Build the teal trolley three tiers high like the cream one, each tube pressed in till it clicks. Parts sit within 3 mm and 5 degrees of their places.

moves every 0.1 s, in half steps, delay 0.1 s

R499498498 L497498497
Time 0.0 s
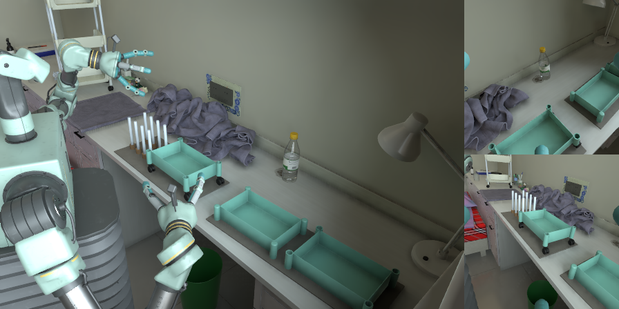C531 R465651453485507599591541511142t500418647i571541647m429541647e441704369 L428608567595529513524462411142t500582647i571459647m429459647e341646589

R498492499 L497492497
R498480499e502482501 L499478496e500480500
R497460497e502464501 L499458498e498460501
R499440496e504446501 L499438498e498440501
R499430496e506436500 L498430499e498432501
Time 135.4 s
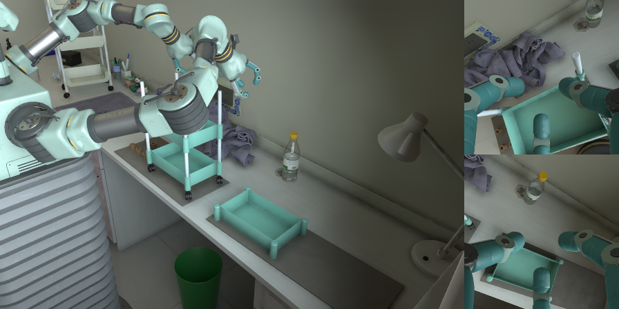C531 R515606527547577544568500427039t500472647i524514647m476514646e475585437 L473606572547577544569500427040t500528647i524486646m475486646e379562571

B480436504
B481438504
B481440504
B483444504
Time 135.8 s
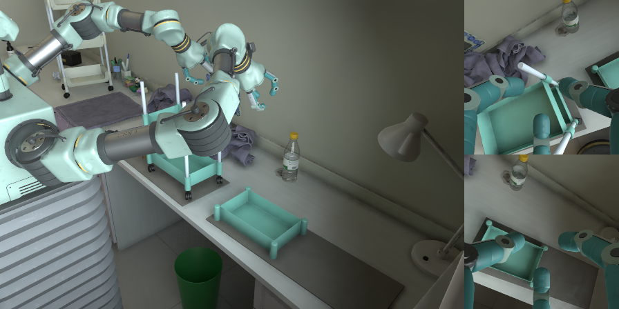C531 R526606506547576545569500428039t500472647i524514647m476514646e487585415 L483605550546576545570500428040t500528647i524486646m475486646e389562549

B484448504
B485453504
B486458503
R495496504500500500500 B488465502
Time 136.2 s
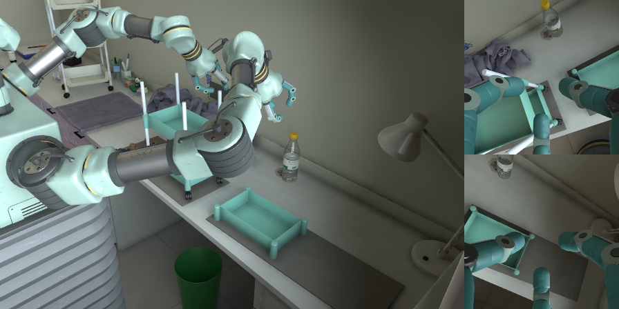C531 R535606489546577545570500428039t500472647i524514647m476514646e497585398 L492606533546577545570500429040t500528647i524486646m475486646e397562531

B491471502
B493477502
B495483501
L497498503 B497491501
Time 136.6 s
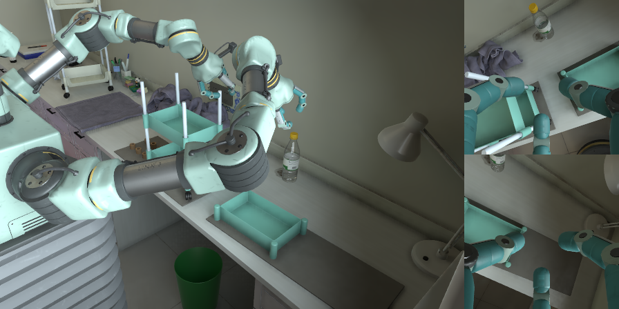C531 R539605481546576545570500429039t500472647i524514647m476514646e501585391 L495605525546576546571500429040t500528647i524486646m475486646e401562523

hold
hold
hold
hold
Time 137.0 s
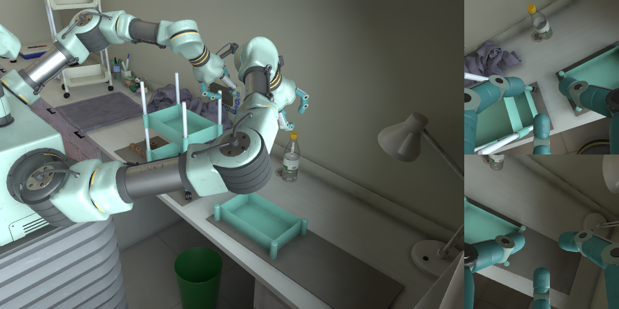C531 R539606481546577545570500429039t500472647i524514647m476514646e502585389 L496605525545577545571500429040t500528647i524486646m475486646e402562521

hold
hold
hold
hold
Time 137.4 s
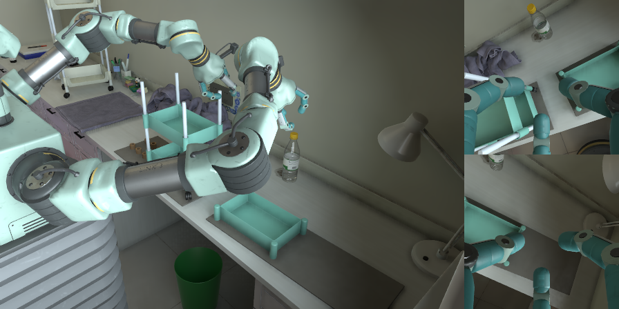C531 R540606480546577545570500429039t500472647i524514647m476514646e502585388 L496605524545577546571500429040t500528647i524486646m475486646e402562520

hold
R497526505 L497526505
R502558506 L502558506
R508598506498500501500 L507600508
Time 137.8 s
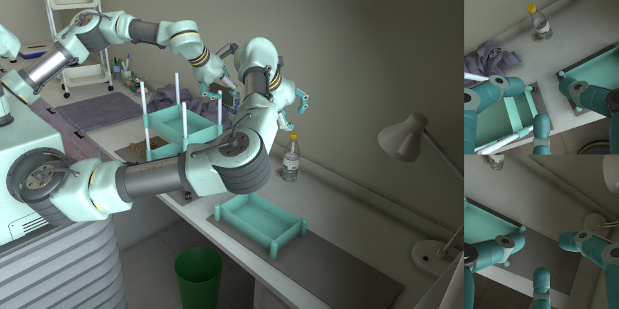C531 R539607481546577545570500429039t500472647i524514647m476514646e502585389 L496607525546576546571500429040t500528647i524486646m475486646e402563521

R511622509499500502500 L510626512
R512638513 L512640513
R510646514499500502500 L511646516
R508646514 L509648516
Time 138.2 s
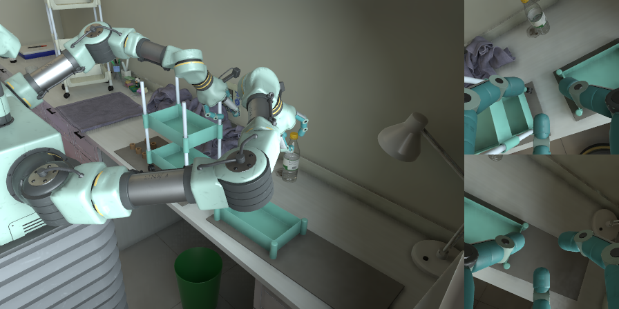C531 R542629483545578545570500429039t500472647i524514647m476514646e505597388 L499629527545577546571500429040t500528647i524486646m475486646e406575526

R508646512496500501500 L508648514
R508646512 L510648514
R510648514497498503500 L510648514
R510648514 L510648514
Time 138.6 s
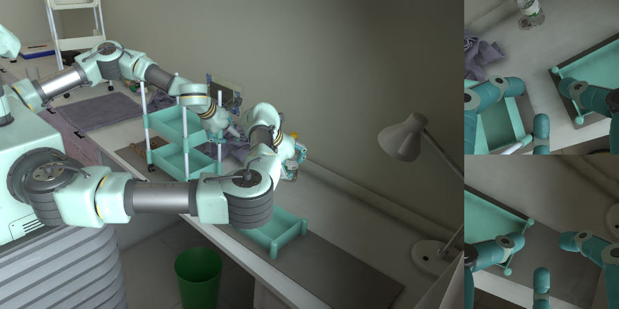C531 R544649484544578543570500429039t500472647i524514647m476514646e506605389 L500649529545577546571500429040t500528647i524486646m475486646e409585528

R510648514 L510648514
R510646514498500501500 L510648514
R510646514498500501500 L510648514
R510646514498500501500 L510648514
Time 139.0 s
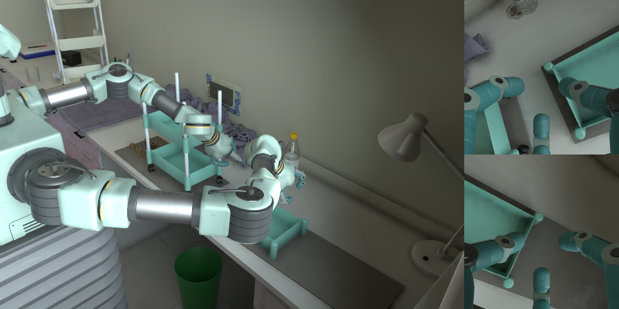C531 R546673487543580543571500429039t500472647i524514647m476514646e506616392 L503673531545577546571500429040t500528647i524486646m475486646e413601528

R510644512498500501500 L510644514
R507632510499500502500 L508630514
R505610509 L507610510
R504572505498500501500 L502572508
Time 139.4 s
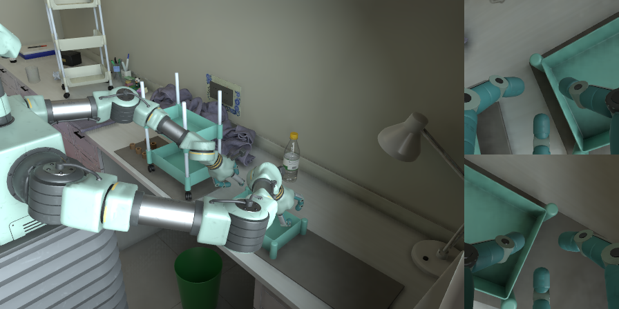C531 R548696489542581542571500429039t500472647i524514647m476514646e505628397 L505696533545577546571500429040t500528647i524486646m475486646e416619524

L499538502
R498510501 L496510501499500498500
hold
hold
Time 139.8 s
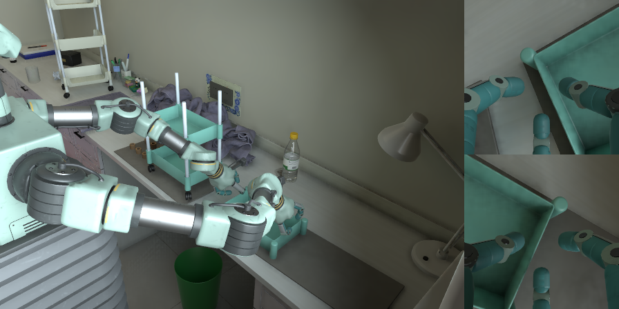C531 R549703489542581541571500429039t500472647i524514647m476514646e504633400 L506703534545577546571500429040t500528647i524486646m475486646e416627522

hold
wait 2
R499496498 L497496497
hold
hold
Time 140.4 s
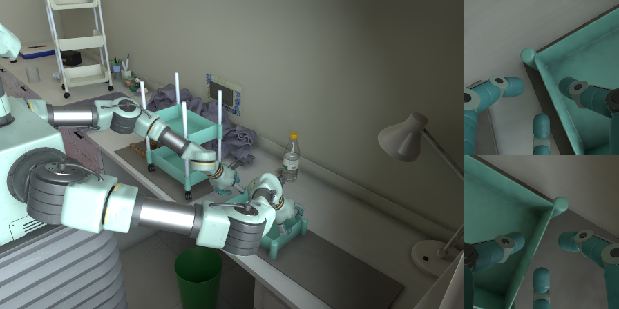C531 R549703489542581541571500429039t500472647i524514647m476514646e504633400 L506703534546577545571500429040t500528647i524486646m475486646e416627522

L498496499
hold
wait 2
R498510501t500505500i495497500m504498501 L496510501t500495500i496502500m503502500
R499526502 L499526502
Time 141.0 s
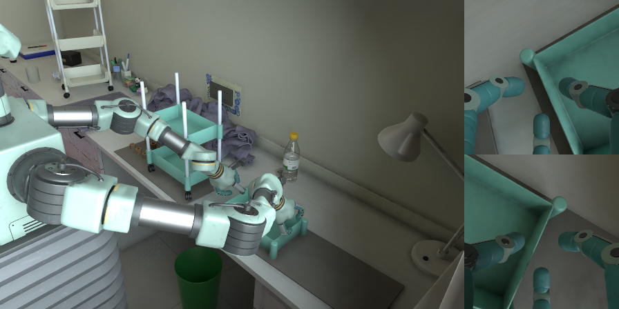C531 R549703489542581541571500429038t500473647i523513647m476513646e504633400 L506703534546577545571500429039t500527647i524486646m476486646e416627521

R501546504t500505500i495497500m504498500 L501546504t500495500m503502500
R504556507t500505500i495497500m505497500 L502558506t500495500i496502500m504502500
R504554507t500505500i495497500m505497500 L504556505500500500500t500495500i496502500
R502546508t500505500i495497500m505497500 L502546506t500495500m504502500
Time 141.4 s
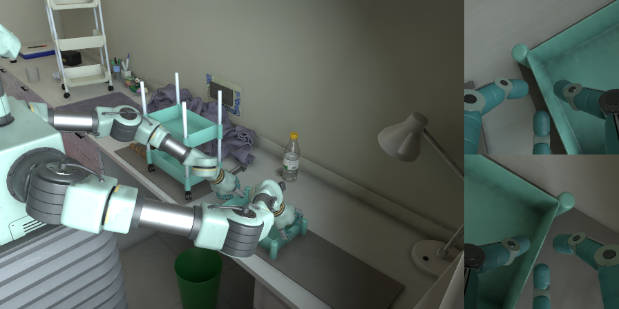C531 R550710490542581541571500429026t500479647i518510647m481511647e503637402 L507710535546577545571500429029t500521647i520489646m479488646e417632519

R501528504502500499500t500505500i495497500m505497500 L499528504t500495500i496502500m504502500
Rt500505500i495497500m505497500 Lt500495500i496502500
Rt500505500i494497500m505497500 Lt500495500i496502500m504502500
Rt500505500i499500499m505497499 Lt500495500i496502500m504502500
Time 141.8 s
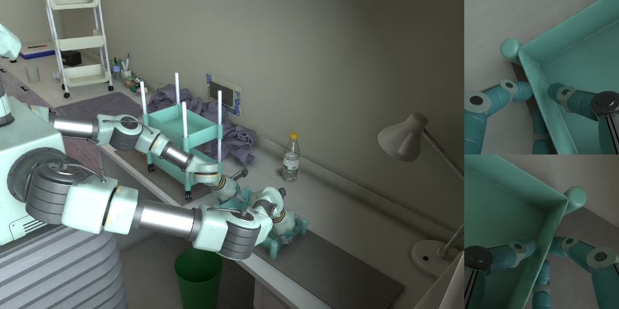C531 R551715491542581542571500429013t500486647i512507648m487507647e501641405 L508715536545577545571500429018t500514647i515491646m484490646e417638514

Rt500505500m506497499 Lt500495500i496503500m504502500
Rt500505500m506497499 Lt500495500i496503500m504502500
Rt500505500m505497500 Lt500495500i500501500m504503500
Rt500500499m505496499 Lt500495500i501500500m504503500
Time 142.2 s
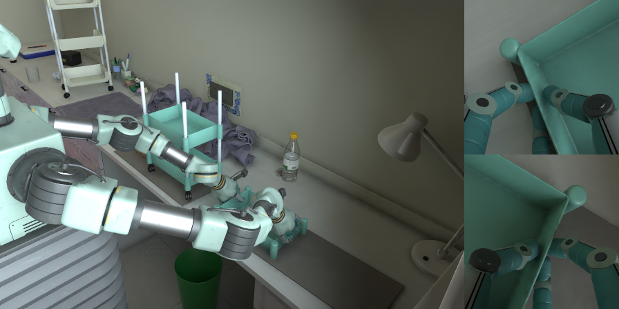C531 R551715491542581542571500429008t500490647i512508646m491507648e501641405 L508715536545577545571500429010t500509647i512492647m487492647e417638514

R496496499t500502499i499499500m503497498 Lt500497499i496503498m503502499
Rt500508495i491494495m510493493 Lt500492495i487508493m510506494
Rt500515493i484490491m516489488 Lt500487491i480513487m516511488
Rt500518490i481489488m520486485 Lt500484490i480513487m518512487
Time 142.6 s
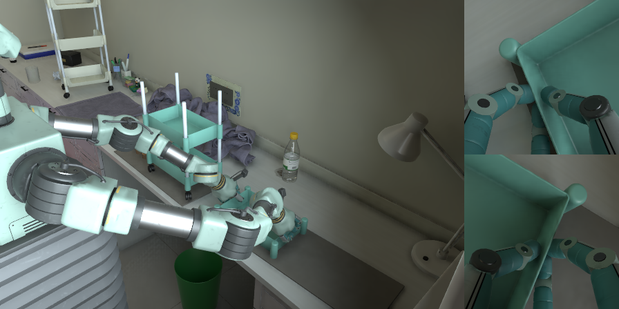C531 R550715491542581542571500429003t500491647i509506645m494506646e501641405 L508715536545577545571500429004t500508647i509493646m491493646e417638514

Ri485490490m517487487 Lt500484490i486513490m514511490
Rm517486487 Lm512511491
Ri487490490m516486487 Li488513491
Lm512512491
L493494498
hold
Li489514491m511512491
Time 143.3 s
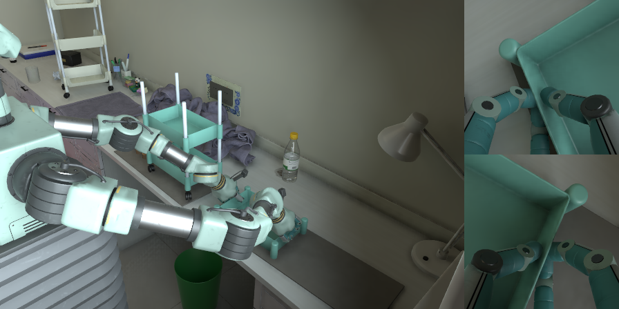C531 R550715491542581542571500429000t500492646i507506644m495506646e501641405 L507715535545577545571500429001t500507646i506494645m493494644e417638514

hold
hold
R496466499i488489491m515485487 L496466499
R496434499 L496434499i490515490m511513491
R496394501 L496392499
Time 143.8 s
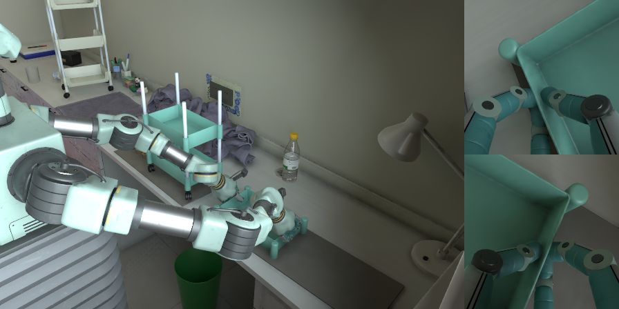C531 R550714491542581542571500429000t500492646i507506644m495506646e501641405 L507714535545577545571500429000t500507646i506494645m493494644e417637515

R496368501e521424486 L494366500
R496352499 L493352498
R496344499 L495346497t500483490i491515491m510513491
R496344499 L495344497
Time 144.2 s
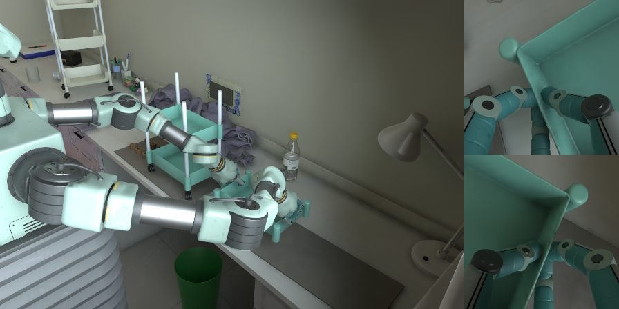C531 R551694491542580542571500429000t500492646i507506644m495506646e504630401 L507694535546576545571500429000t500508646i506495645m493495644e416623522

R496344499 L496344499
R494344500i488489491m514484487 L496344499m509513492
R494344500 L496344499
R496344499 L496344499
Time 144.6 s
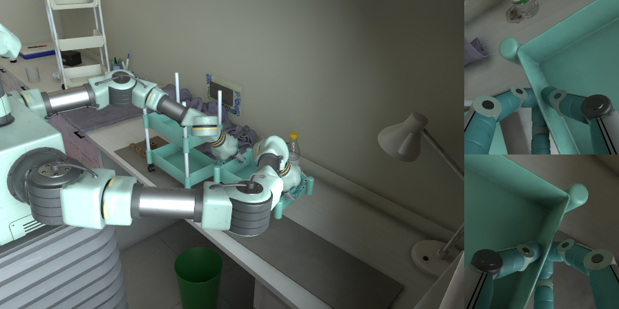C531 R550671491542581542571500429000t500492646i507506644m495506646e506617398 L507671536546577545571500429000t500508646i506495645m493495644e415606526

R496344499 L496344499t500482489i492515492e493420492
R496344499 L496344499
R496344501 L496346499
R494344502 L496346499i493516492m508513492
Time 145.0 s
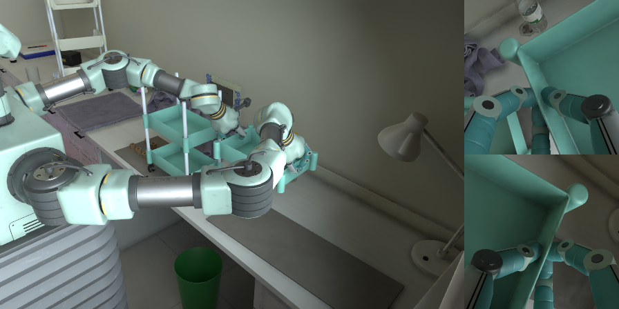C531 R551647491542581542571500429000t500492646i507506644m495506646e506605398 L507647535546577545571500429000t500508646i506495645m493495644e413591526

R492344502t499517490i489488492m514483488 L492346500
R481348512 L482348510
R466356527 L468354524
R443378548 L446378549i494516492m507513493
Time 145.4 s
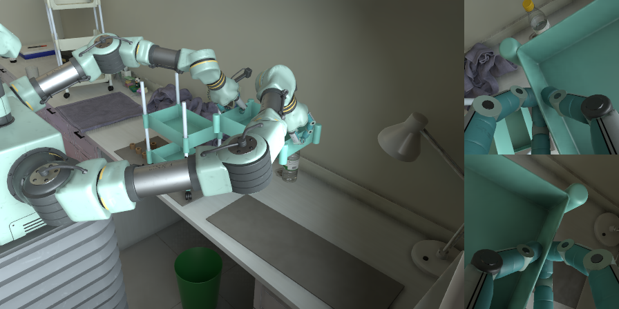C531 R550624491542581542571500429000t500492646i507505645m495505646e505593400 L506624536545577545571500429000t500508646i506495645m493495644e410579523

R421402571 L424404573
R401436590 L406440591500502500500
R390464601500502500500 L395464602
R386484603 L391484605
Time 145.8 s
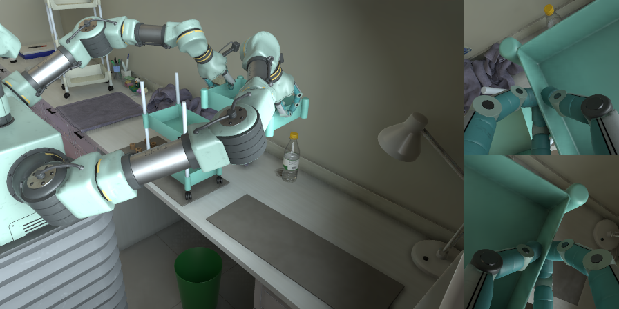C531 R539609502542581542571500429000t500492646i507505645m495505646e501582409 L496609547546577545571500429001t500508646i506495645m493495645e400569529

R385494603500502500500 L389494604500502500500
R386496601500502500500 L391498603i494515493m506514493
R384498601 L388498602
R384496601500502500500t499518489i490489492m513483487 L389498604501502502500
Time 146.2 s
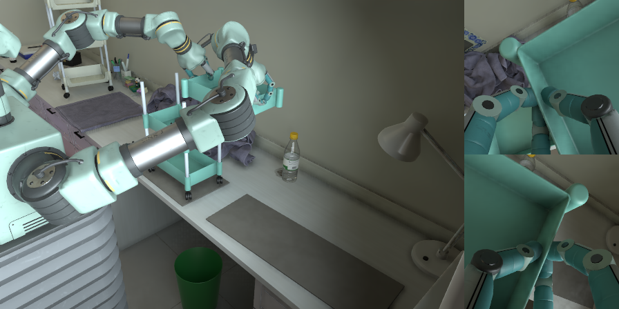C531 R521609518542581541570500428000t500492646i507505645m495505646e497578423 L479608563546576545570500428001t500508646i506495645m493495645e383567543

R385496603 L387498604
R385496603500502500500 L390500606500502500500
R386498603500502500500 L391500603500502500500t500481488
R398498591 L403500594500502500500
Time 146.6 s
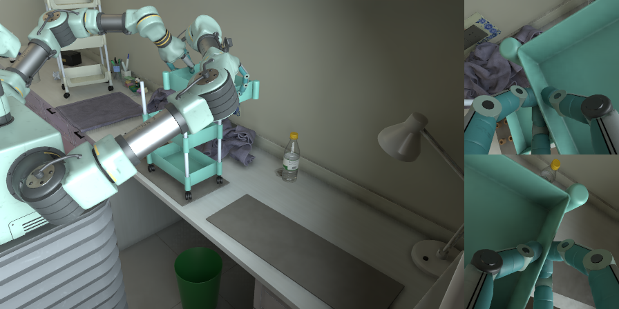C531 R502608536542581540569500427000t500492646i507506645m495505646e486574443 L460608582547577544569500428001t500508646i506495645m493495645e361569554

R412498576 L416498577
R441496547502502499500 L446498549
R469496522
hold
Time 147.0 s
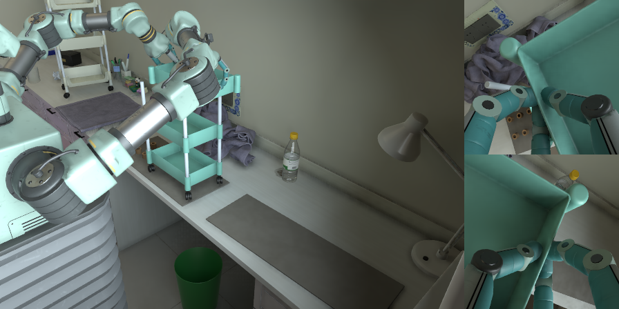C531 R490609546543581540568500427000t500492646i507506645m495505646e478573453 L448608593547577544568500427001t500508646i506495645m493495645e351572557

Rt499518489i491488493m512482488
hold
L501498496
R489498512 L491500511
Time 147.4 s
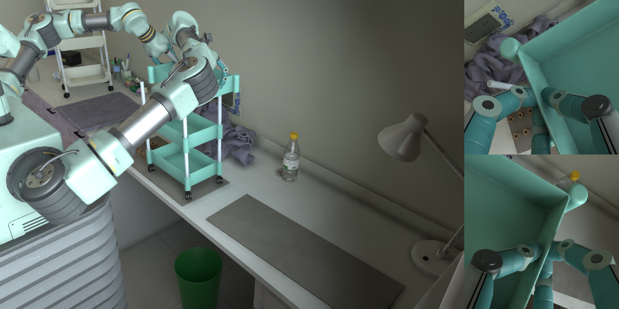C531 R490609546543581540568500427000t500492646i508505645m495505646e477573454 L449608592547577544568500427001t500508646i506495645m493495645e351572558

R473502537498500501500 L475504537500502500500
R453508568 L456510569498502501500
R435514597 L439514597
R430520600498502501500 L435520603498502501500
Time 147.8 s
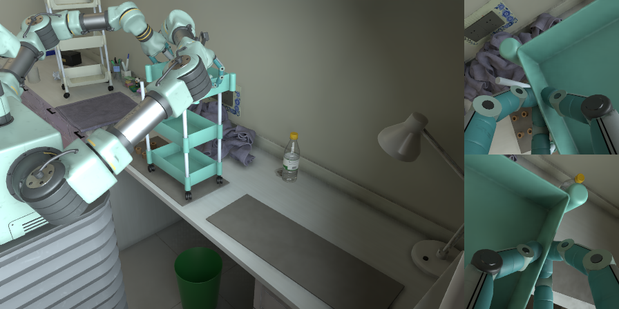C531 R486609552543581540568500427000t500492646i508505645m495505646e473573458 L445609599547577543568500427001t500508646i506495645m493495645e349573559

R438526585 L443528588
R456526557 L461526559
Rt499518489i492489493 L481518527
L497506505501500502500
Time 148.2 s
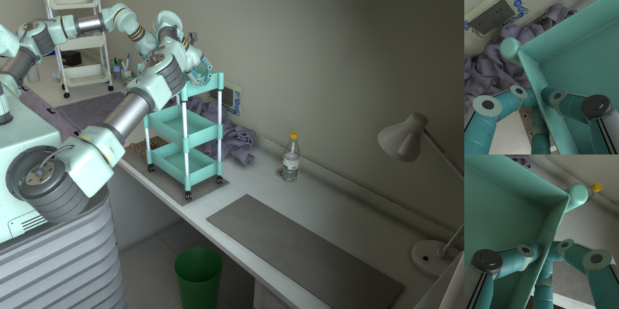C531 R476614567543582538567499426000t500492646i508505645m495505646e456578473 L435614614547577542567499426001t500508646i506495645m493495645e343579561

hold
R500498494
Lt500480487m505514493
hold
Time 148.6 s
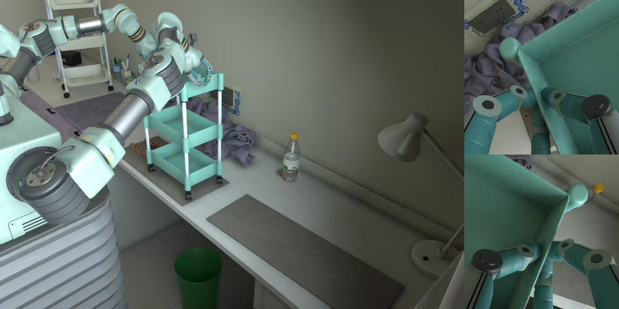C531 R477614566543582539567500426000t500492646i508505645m495505646e456579474 L436614613547578542567500426001t500508646i506495645m493495645e343579561

R495500497 L497500497
R496502495 L498502494
R498506494t499519488i493489493m511482488 L500506494
R498510492501500502500 L500508494
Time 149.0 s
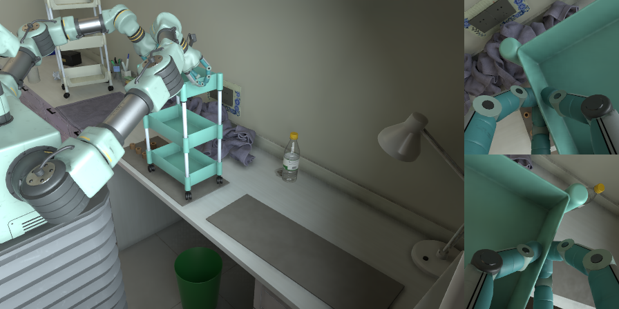C531 R476615567543582539567500426000t500492646i508505645m495505646e456579474 L435615614547578542568500426001t500508646i506495645m493495645e343580562

R496512495 L498510494
R494514495 L497512497499502502500
R495512497 L497514497
R496512495 L499514496
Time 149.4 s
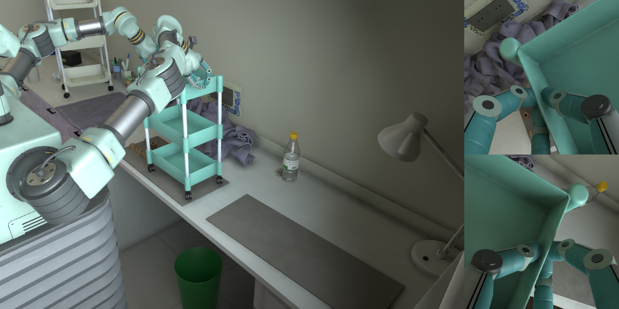C531 R476617567542582539567500426000t500492646i508505645m495505646e457580474 L435617614547578542567500426001t500508646i506495645m493495645e342581562

R498512494 L500512494500500500500
R498514494 L500512494
R498514494 L500512494
R498514494t499519488i494488494 L500512494
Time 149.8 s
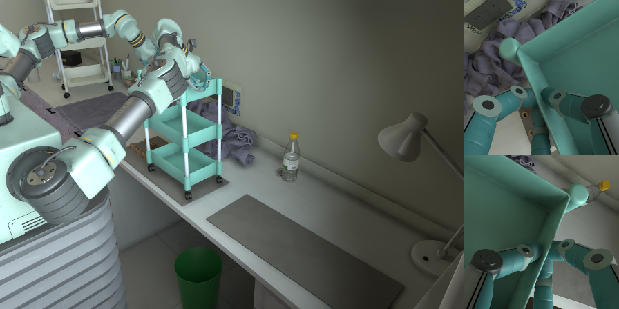C531 R476619567542582539567500426000t500492646i508505645m495505646e457581474 L435619614546578542567500426001t500508646i506495645m493495645e342582562

R498514494 L500512494
R500514494 L502512493
R498512494e499522511 L502512493
R498508494 L502510493
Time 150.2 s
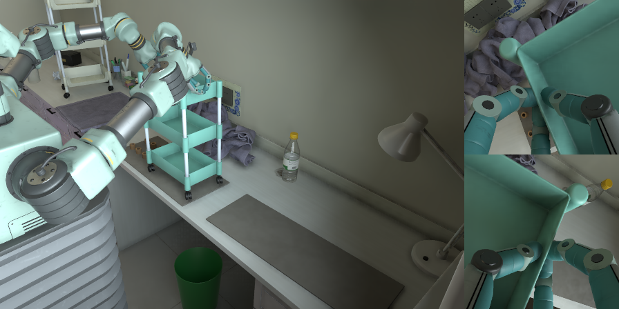C531 R476622567542582539567500426000t500492646i508505645m495505646e458582474 L435622614546578542567500426001t500508646i506495645m493495645e342583563

R498504494
L500502494
hold
R499502496498500501500
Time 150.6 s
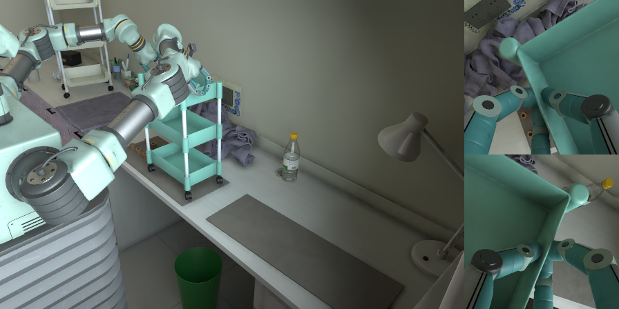C531 R476622567543582539567500426000t500492646i508505645m495505646e459584474 L435622614547578542567500426001t500508646i506495645m493495644e342584563

hold
hold
hold
Rt499513492i495494496m509491493 Lt500487492i494507496m505507496
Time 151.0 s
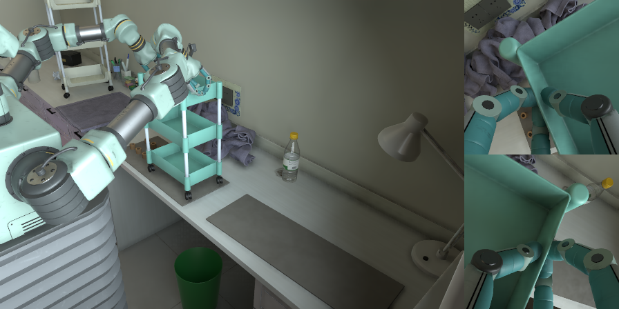C531 R476623567543582538567500426000t500492646i508506645m496505646e459584474 L435623614547578542567500426001t500508646i506494645m493494644e342584563

Rt500503498i499498499m502497498 L501504496t500497498i499502499m501502499
R501500496t500499500i501500500m499500500 L501500496t500501500i501500500m499500500
R501492496t500497500i502500500m498500500 L501492496t500503500i502500500m498499500
R501468496t500497500i503501500m497501500 L501468496t500503500i503499500m496499500
R498438494t500494500i505502500m493502500 L498438494t500507500i506498500m494498500
R489410476t500486500i515507501m483506500 L481408487t500515500i516493501m484493501
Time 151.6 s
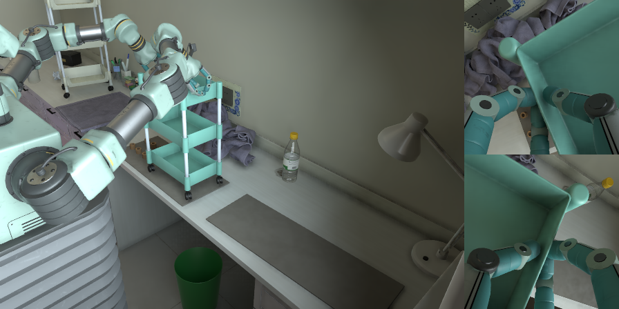C531 R476621567542582538567500426007t500489646i510508645m493508646e457582474 L435621614546578542567500426007t500511646i508492645m490492645e342582562

R476398453t500484500i520510501m479508499 L457398475t500516500i518492501m483492501
R462410420i512506501m485506500 L425410460i512495501m488495501
R451432398i504502500m494503500 L401432448m496498501
R449454392i498499500m500500501 L396454445
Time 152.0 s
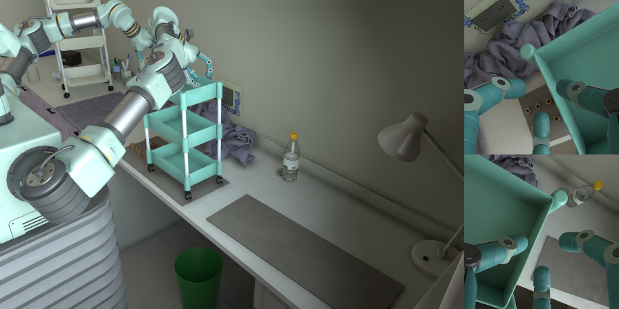C531 R473608562542582538567500426040t500474646i526515646m476514646e458574471 L430608611547578542567500426039t500526646i524486646m476486646e338577561

R452468402 L406468451
R467480431 L433480466
R482490460
hold
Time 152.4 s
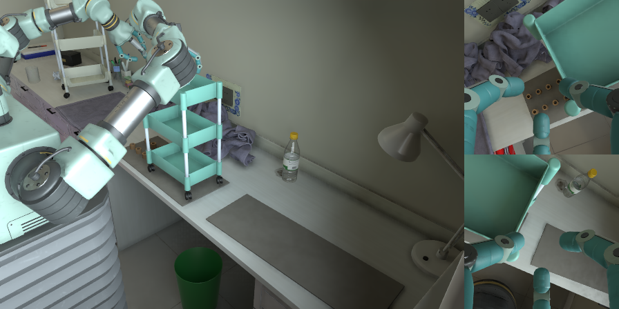C531 R465602546543582538567500426040t500472646i524514646m476514647e466565459 L414602603547578542567500426040t500528646i524486646m476486646e322576558

Ri500500501
hold
hold
hold
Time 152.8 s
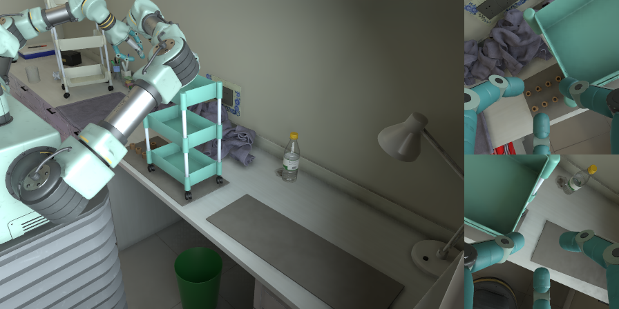C531 R465602546542582538567500426040t500472646i524514647m476514647e466565458 L414602603546578542567500426040t500528646i524486646m476486646e322576558

hold
R500496492 L502496493
R502498491 L504496493
hold
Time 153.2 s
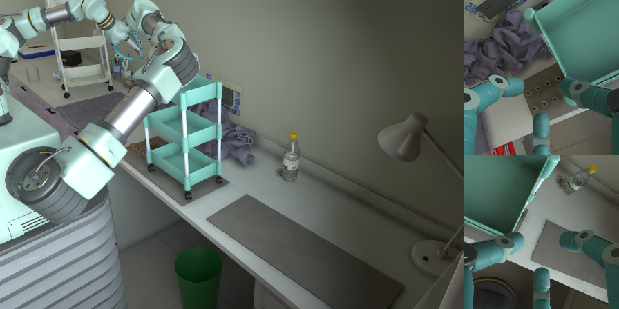C531 R465602545542582538567500426040t500472646i524514647m476514647e466565458 L414602603546578542567500426040t500528646i524486646m476486646e322576558

hold
hold
hold
hold
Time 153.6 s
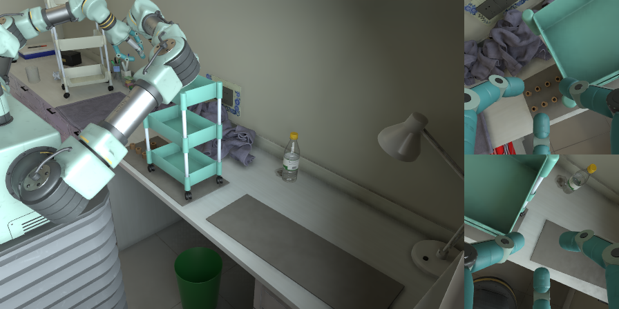C531 R465602545542582538567500426040t500472646i524514647m476514647e467564458 L414602603546578542567500426040t500528646i524486646m476486646e322575558

hold
hold
hold
hold
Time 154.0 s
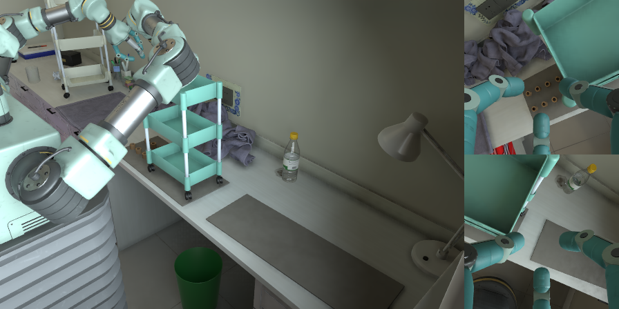C531 R465602545542582538567500426040t500472646i524514647m476514647e467564458 L414602603546578542567500426040t500528646i524486646m476486646e322575558

hold
hold
hold
hold
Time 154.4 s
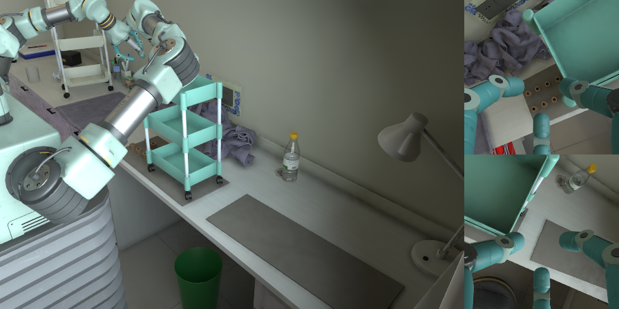C531 R465602545542582538567500426040t500472646i524514647m476514647e467564458 L414602603546578542567500426040t500528646i524486646m476486646e322575558

done
